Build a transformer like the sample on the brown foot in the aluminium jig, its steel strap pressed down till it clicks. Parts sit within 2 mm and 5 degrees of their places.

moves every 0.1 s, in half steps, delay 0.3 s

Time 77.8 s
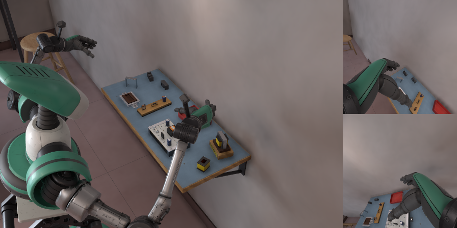C541 R513721515467539586594502535096t515488623i521606624m504606625r487607622l472604602e472761413 L406726623584554504508495400096t515512623i521394624m504394625r487393622l472396602e322771591

hold
B503503500
B511512500
B522524500
B530533500
B534537501
R503502508 L503504508 B533536501
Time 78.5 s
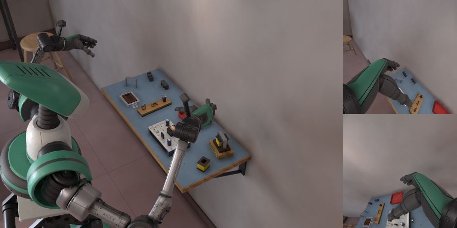C541 R515720519467538586594501535096t515488623i521606624m504606625r487607622l472604602e474761418 L408724626584554504508496400096t515512623i521394624m504394625r487393622l472396602e325771596

B527529500
B516518499
hold
hold
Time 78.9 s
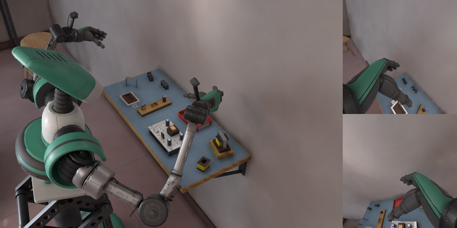C541 R523721539467539586594502535096t515488623i521606624m504606625r487607622l472604602e480761433 L415726646584554504508495400096t515512623i521394624m504394625r487393622l472396602e330771611

hold
hold
hold
hold
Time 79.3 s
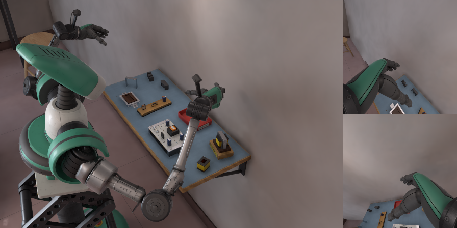C541 R523720540467539586594502535096t515488623i521606624m504606625r487607622l472604602e482761438 L416725648584554504508495400096t515512623i521394624m504394625r487393622l472396602e333771616

hold
hold
hold
hold
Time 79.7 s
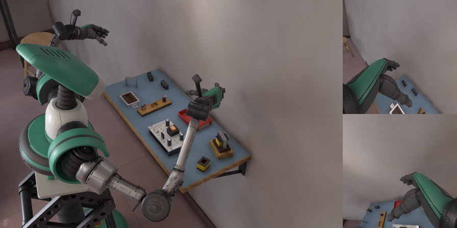C541 R524721541467539586594502535096t515488623i521606624m504606625r487607622l472604602e482761438 L417726649584554504508495400096t515512623i521394624m504394625r487393622l472396602e332771616

hold
Li499500500m500504500
Li498500500m500524497r500516501l500505502
Li496500500m501550480r500543492l502529507
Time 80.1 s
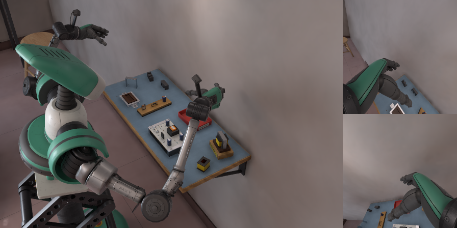C541 R524721541467539586594502535096t515488623i521606624m504606625r487607622l472604602e482761438 L416726648584554504508495400096t515512623i521394624m504394625r487393622l472396602e333771616

Li495500500m502554456r502562465l506558491
Lm502534457r503547448l507558463
Lm501512474l505532455
Ll501507470
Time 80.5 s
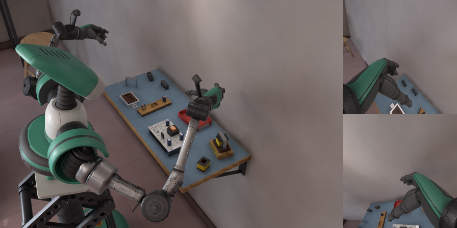C541 R524721541467539586594502535096t515488623i521606624m504606625r487607622l472604602e482761438 L416726648584554504508495400083t515512623i518395624m505434614r487426618l473415608e333771616

Lm500501495l500500490
Lt500499500i500502500r500500495l500500494
L504504504504506501500t500493501i500507501
L509510508511512503500t500488501i500512500l500499497
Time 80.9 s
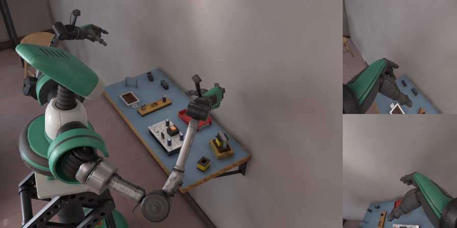C541 R524721541467539586594502535096t515488623i521606624m504606625r487607622l472604602e482761438 L416726648584554504508495400071t515512623i515396624m506456578r490460570l479461564e333771616

L517524514524522504500t500486501i500508499
L527536521534534505500t500494500
L534546528542544508500t500495500
L538550532548550508500
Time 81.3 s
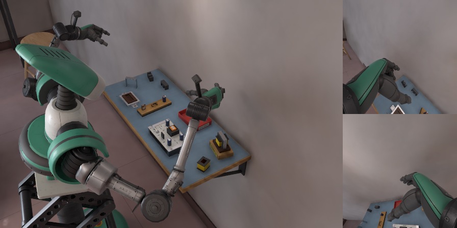C541 R524721541467539586594502535096t515488623i521606624m504606625r487607622l472604602e482761438 L418728650583555501499504400053t515501624i515410626m506456575r490460566l478461559e332774614

L541552532551552508500
L541552532551552508500
L541552532551552508500
L543552531551552508500
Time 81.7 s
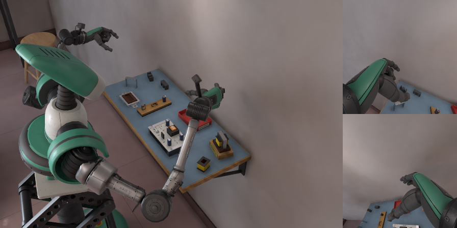C541 R524721541467539586594502535096t515488623i521606624m504606625r487607622l472604602e482761438 L426738655579561492466533412048t515496624i515410625m506456575r490460566l479461559e333782607

L543550531551552508500
L543550531552552509500
L541550529552552509500
L543552528551552511500
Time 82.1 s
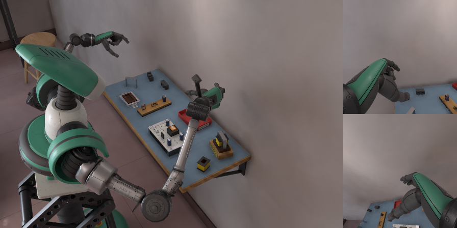C541 R524720541467539586594502535096t515488623i521606624m504606625r487607622l472604602e482761438 L433747661572568488439554442048t515496624i515410625m506456575r490460566l479461559e336783609

L543550528551552511500
L543550528552552509500
L540550528551552508500
L541550527551552508500
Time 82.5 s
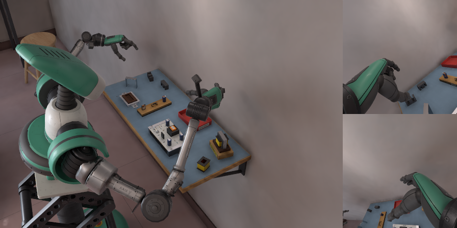C541 R524721541467539586594502535096t515488623i521606624m504606625r487607622l472604602e482761438 L443759668562578489421562496048t515496624i515410625m506456575r490460566l479461559e346779622

L541550527552552509500e541436552
L541550527552552509500
L537544525548548508500
L531540522541542507500
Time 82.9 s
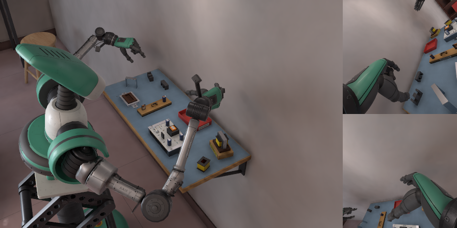C541 R524721541467539586594502535096t515488623i521606624m504606625r487607622l472604602e482761438 L450768673555583495425552540048t515496624i515410625m506456575r490460566l479461559e353773630

L527540521538538507500
L527542521538538507500
L528540520538540507500
L530540515534536508500
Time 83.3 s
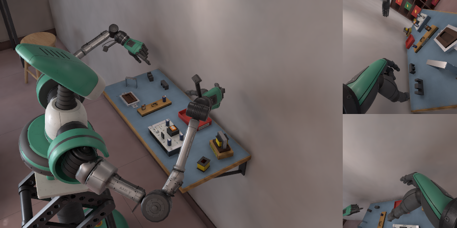C541 R524721541467539586594502535096t515488623i521606624m504606625r487607622l472604602e482761438 L458779679550586506444527578048t515496624i515410625m506456575r490460566l479461559e365757640

L524540513528530505500
L516534507518520504500
L507524504510508501500
L501512501504502501500
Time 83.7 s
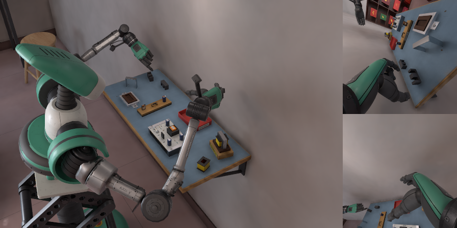C541 R524721541467539586594502535096t515488623i521606624m504606625r487607622l472604602e482761438 L463786683549586514463507593048t515496624i515410625m506456575r490460566l479461559e376758641

hold
hold
hold
hold
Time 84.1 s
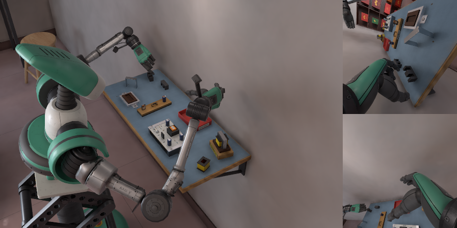C541 R524720541467539586594502535096t515488623i521606624m504606625r487607622l472604602e482761438 L464791684549585516469500595048t515496624i515410625m506456575r490460566l479461559e381759641

L497500492
L496502484
L493510479
L491516477500498500500t500497500i500504500
L494524483t500491500i500510500
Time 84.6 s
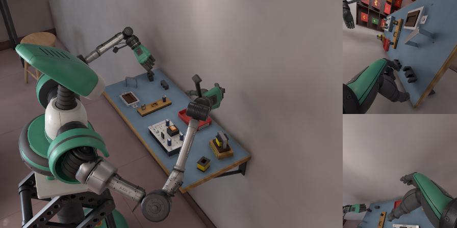C541 R524721541467539586594502535096t515488623i521606624m504606625r487607622l472604602e482761438 L464791683549586516469500595048t515496624i515410625m506456575r490460566l479461559e380759640

L497528492t500488500i500513500
L500522497t500489500i500513500
L500514500t499500500i500501500
Lt500496500i500505500m500500499
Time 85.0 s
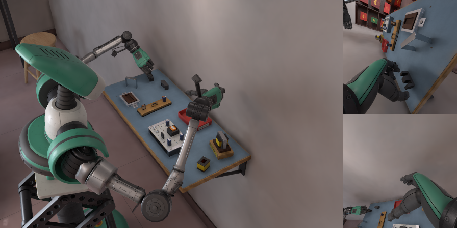C541 R523720541467539586594502535096t515488623i521606624m504606625r487607622l472604602e482761438 L463795679549586517468500595039t515491624i515417625m506456575r490460566l479461559e375760640

L500502500t501488499i501512499m500500497r500500497l500500497
L500498500t503480497i502519497l501500497
Lm500500497r500500497
Lt502478496i502521496m500500497r500500497l501499498
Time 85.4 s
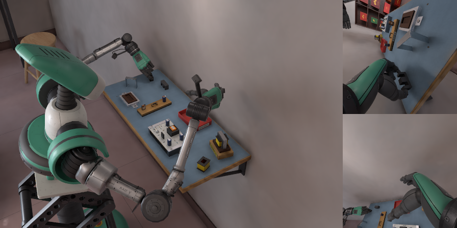C541 R524721541467539586594502535096t515488623i521606624m504606625r487607622l472604602e482761438 L463797679549586517468500595034t514487624i515421625m506456574r490460566l479461559e374761640

Lm500500497l501499498
Lm500500497r500500497l500500498
L500498500m500500497r500500497l500500498
hold
Lm500500497r500499498l500499498
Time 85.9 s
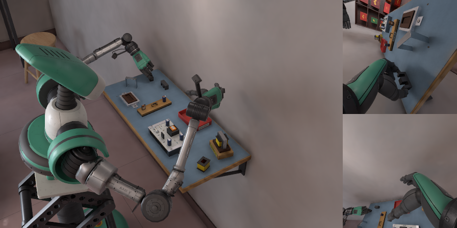C541 R524721541467539586594502535096t515488623i521606624m504606625r487607622l472604602e482761438 L463797679549586517468500595032t516486624i515422625m506456569r490460561l479460555e374761640

hold
L500496500m500500497r499499498l500499498
hold
hold
Lm500499499r500498499l500499499
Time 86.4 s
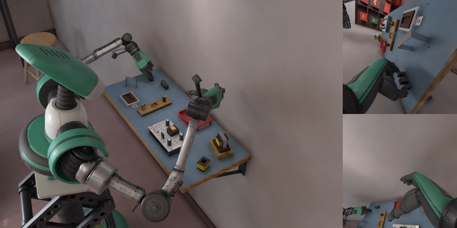C541 R524721541467539586594502535096t515488623i521606624m504606625r487607622l472604602e482761438 L463797679549586517468500595032t516486624i515422625m506456564r490459557l479459552e375761640

hold
L499496499
L499490499
L497476497
L496456493
L490438482501498499500
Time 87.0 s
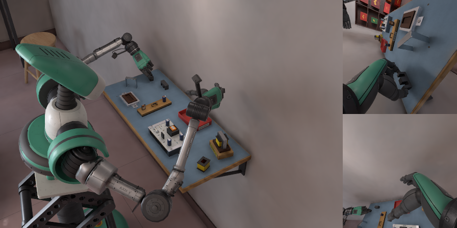C541 R524721541467539586594502535096t515488623i521606624m504606625r487607622l472604602e482761438 L463797679549586517468500595032t516486624i515422625m506455563r490458556l478458551e375761640

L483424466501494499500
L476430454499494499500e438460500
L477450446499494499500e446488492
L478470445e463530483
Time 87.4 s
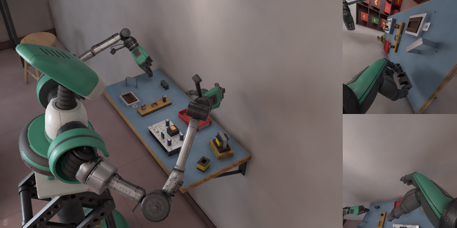C541 R524721541467539586594502535096t515488623i521606624m504606625r487607622l472604602e482761438 L462787676549585518467499594032t516486624i515422625m506455563r490457556l478458551e372758640

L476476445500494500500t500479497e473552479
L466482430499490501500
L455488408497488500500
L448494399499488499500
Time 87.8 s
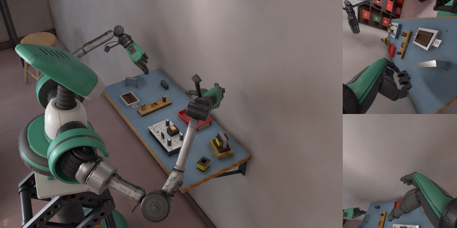C541 R524721541467539586594502535096t515488623i521606624m504606625r487607622l472604602e482761438 L456777664548585520463499593032t515486624i515422625m506455563r490457556l478458551e360759638

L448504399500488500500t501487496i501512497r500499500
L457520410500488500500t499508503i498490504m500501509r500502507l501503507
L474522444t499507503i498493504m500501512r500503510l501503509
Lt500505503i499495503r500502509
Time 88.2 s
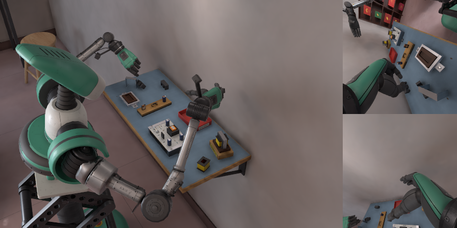C541 R524720541467539586594502535096t515488623i521606624m504606625r487607622l472604602e482761438 L447776647547585524455500590002t516466622i517442622m506455563r490457556l478458550e353772630

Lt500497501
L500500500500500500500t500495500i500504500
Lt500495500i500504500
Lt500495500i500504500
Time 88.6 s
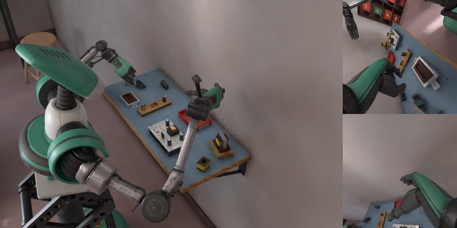C541 R524720541467539586594502535096t515488623i521606624m504606625r487607622l472604602e482761438 L442779638546585526451499587008t515470624i515437625m506456574r490460565l479461559e347781621

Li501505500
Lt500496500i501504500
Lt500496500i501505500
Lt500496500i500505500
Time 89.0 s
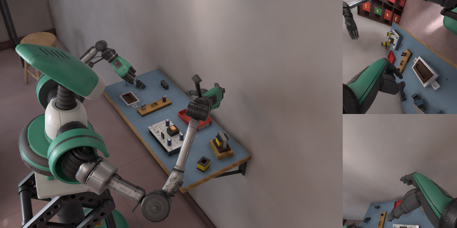C541 R524720541467539586594502535096t515488623i521606624m504606625r487607622l472604602e482761438 L442779638546585526451499587000t515464624i516441625m506456574r490460566l479461559e347781621

L500498503t500506500i499494500
L501498507499500501500t500513500i499488500
L506498514497498503500t500518500i499482500
L509500525496496507500t500519500i499481500
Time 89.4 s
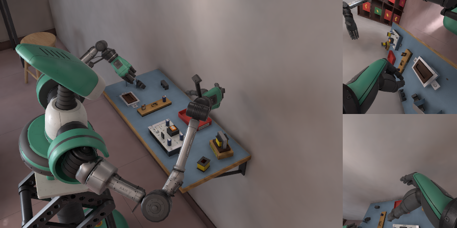C541 R524721541467539586594502535096t515488623i521606624m504606625r487607622l472604602e482761438 L442779638546585526451499587000t515461625i516446626m506456574r490460566l479461559e347781621

L513498535494496509500t500518500i499482500
L513496541494496511500t500518500i500482500
L514498542493494513500t500513500i500487500
L513500541493494510500
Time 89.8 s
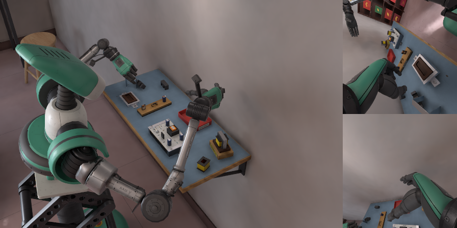C541 R524721541467539586594502535096t515488623i521606624m504606625r487607622l472604602e482761438 L444779642543587525450500587024t515480625i515426626m506456574r490460566l479461559e349779623

L513504541494496509500
L512506537494496509500
L512508534494496509500
L510510532494496509500
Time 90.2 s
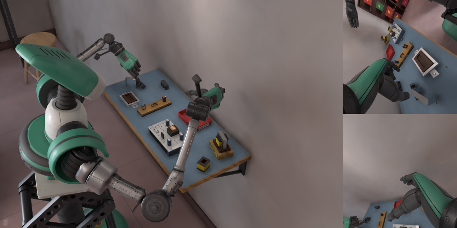C541 R524721541467539586594502535096t515488623i521606624m504606625r487607622l472604602e482761438 L447779651534592521447500585047t515496625i515410626m506456574r490460566l479461559e353770631

L509510528496496507500
L506512523497496506500
L504512513
L503510506
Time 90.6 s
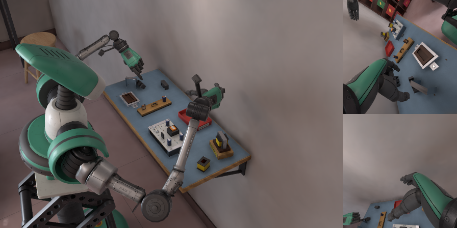C541 R524721541467539586594502535096t515488623i521606624m504606625r487607622l472604602e482761438 L449781657528594518445500584048t515496625i515410626m506456574r490460566l479461559e356764635

L501506501
hold
hold
L499500499
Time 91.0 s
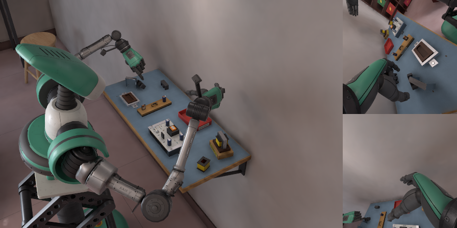C541 R524721541467539586594502535096t515488623i521606624m504606625r487607622l472604602e482761438 L449783659526595518444500583048t515496625i515410626m506456574r490460566l479461559e357762636

hold
hold
hold
hold
hold
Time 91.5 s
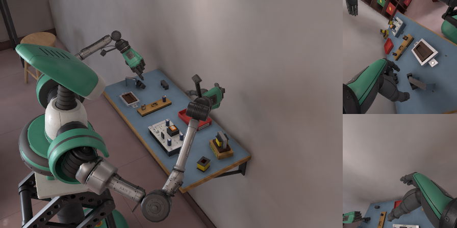C541 R524721541467539586594502535096t515488623i521606624m504606625r487607622l472604602e482761438 L449784659527595518444500583048t515496625i515410626m506456574r490460566l479461559e357762636

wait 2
L500506500499502501500
L500514500e499494501
L503526500e497498500
L503536500501502501500
L503540500
L501536499500502500500t500498500i500501500
L500532500t500493500i500506500
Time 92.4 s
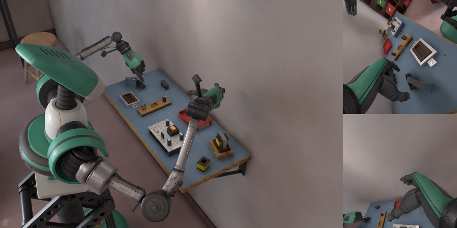C541 R524721541467539586594502535096t515488623i521606624m504606625r487607622l472604602e482761438 L450788659526595517445500583048t515496625i515410626m506456574r490460566l479461559e356762636

L499528499t500489500i500510500
L500518500t500490500i500510500
L500510500t500490500i500510500
Lt500501500i500501500m500500499r500500499
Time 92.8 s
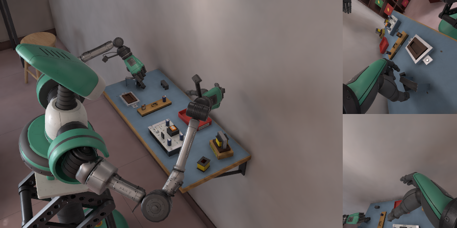C541 R524721541467539586594502535096t515488623i521606624m504606625r487607622l472604602e482761438 L450794659526595517446500584045t515494625i515412626m506456574r490460566l479461559e356764635

Lt500501500m500500497r500500498l500500498
Lr500500497
Lt500497499i500504499m500500497l500500498
Lm500500498r500499498l500499498
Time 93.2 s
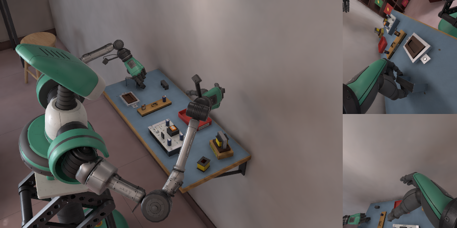C541 R524720541467539586594502535096t515488623i521606624m504606625r487607622l472604602e482761438 L450797659526595517446500584033t515486625i515419626m506456574r490460566l479461559e356765635

Lt500497500m500500498r500499498
Lt500496500i501504500
hold
hold
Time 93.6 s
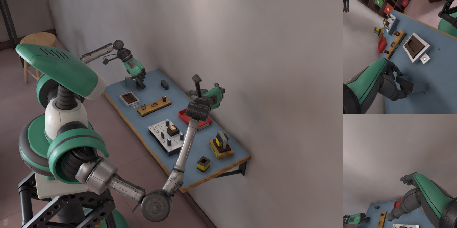C541 R524721541467539586594502535096t515488623i521606624m504606625r487607622l472604602e482761438 L450797659526595517446500584034t515487624i515420625m506456571r490460563l478461557e356765635

L501498501
L503498503
L506498503
L507498504
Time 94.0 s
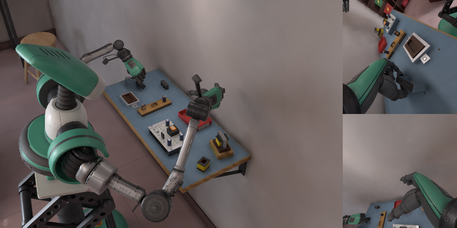C541 R524721541467539586594502535096t515488623i521606624m504606625r487607622l472604602e482761438 L450797659526595517446500584034t515487624i515420625m506456569r490459562l478460556e356765635

L509500506
L509502506
L509502506
L507502504
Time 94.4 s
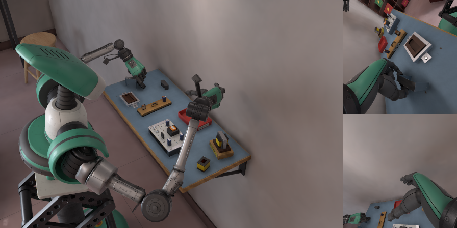C541 R524721541467539586594502535096t515488623i521606624m504606625r487607622l472604602e482761438 L451797660526595517446500584034t515487624i515420625m506456569r490459562l478460556e357764635

L507502504
L504502504
hold
hold
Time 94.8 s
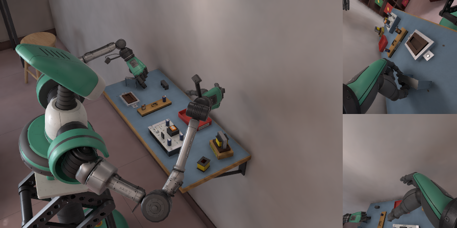C541 R524721541467539586594502535096t515488623i521606624m504606625r487607622l472604602e482761438 L453797661526595517446500584034t515487624i515420625m506456569r490459562l478460556e359762637

hold
hold
hold
L501502501t502496500i500503500
hold
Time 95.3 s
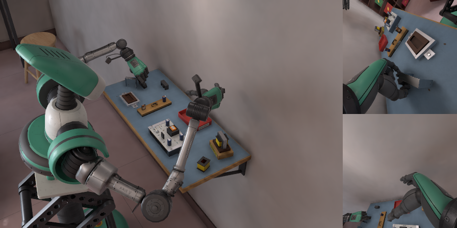C541 R524721541467539586594502535096t515488623i521606624m504606625r487607622l472604602e482761438 L453797662526595517446500584034t515486624i515420625m506456569r490459562l478460556e359762637

L503504503
L504504501
L504504501
L503502503
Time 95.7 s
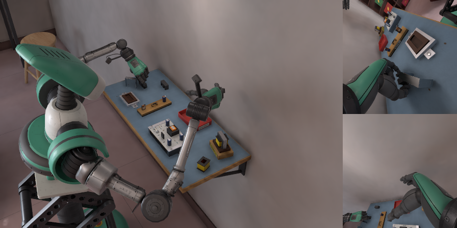C541 R524721541467539586594502535096t515488623i521606624m504606625r487607622l472604602e482761438 L454798662526595517446500584034t515486624i515419625m506456569r490459562l478460556e359762637

L501502501
hold
hold
L500496500t500492499i500509499
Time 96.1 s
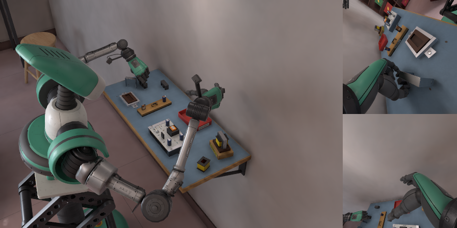C541 R524721541467539586594502535096t515488623i521606624m504606625r487607622l472604602e482761438 L455798662526595517446500584034t516486625i515419625m506456569r490459562l478460556e360762637

L500488500t500485498i501516498m500500498r500500499l501500499e497488503
L500472497t501479497i502521497m500500497r500500497l500499498
L503456491
L504442476501502499500t501478496i502521496m500500497r500500497l500499498
L504434459m500500497r500499497l500499498
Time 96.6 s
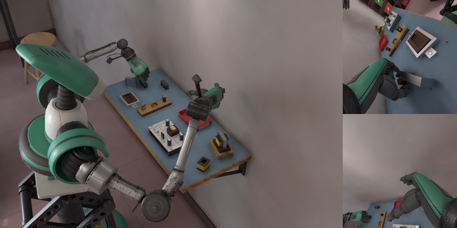C541 R524721541467539586594502535096t515488623i521606624m504606625r487607622l472604602e482761438 L455796662526595517446500584032t516485624i515421625m506456568r490459561l479460555e360760638

L494446438501502499500l500499498
L481460425501502499500m500499498l500500498
L464482420501502499500r499499499
L454496421501502499500
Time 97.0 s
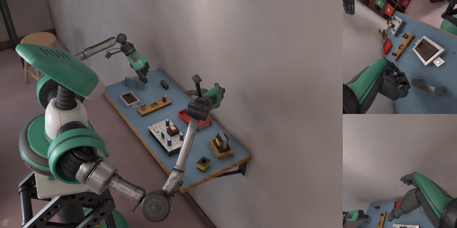C541 R524721541467539586594502535096t515488623i521606624m504606625r487607622l472604602e482761438 L455786656526595517447500584032t516485625i514421625m506456565r490458557l478458553e359758638

L449512430
L449522441499502499500
L457528455
L470528468500500500500
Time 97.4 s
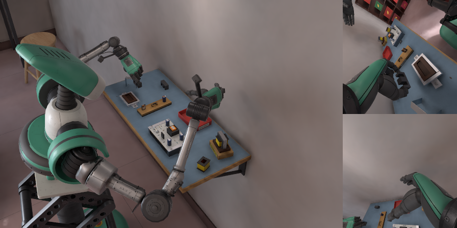C541 R524721541467539586594502535096t515488623i521606624m504606625r487607622l472604602e482761438 L446783639528594519448499585032t516485625i514421625m506455563r490457556l478458551e352772630

L486522483t499479496i503521496
L496514493
hold
L500502500500502500500
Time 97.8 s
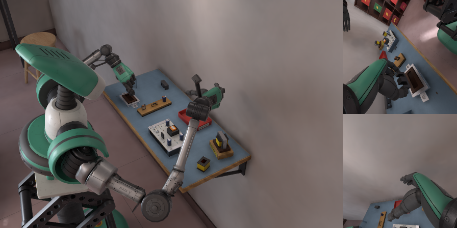C541 R524721541467539586594502535096t515488623i521606624m504606625r487607622l472604602e482761438 L440788632529594519448499585032t516485625i514421625m506455563r490457556l478458551e347779623

hold
hold
hold
hold
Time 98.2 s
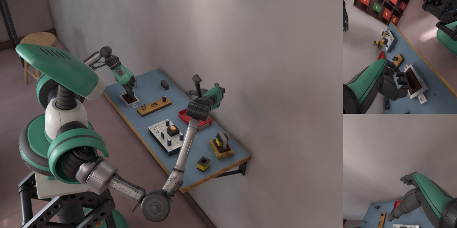C541 R524721541467539586594502535096t515488623i521606624m504606625r487607622l472604602e482761438 L440790632529594519448499586032t514485624i515421625m506455563r490457556l478458551e346780621

hold
L496502499499498499500
L491506497497496500500
L490512496497496500500t502479496
L493516496497496500500
L497516497
L501512499
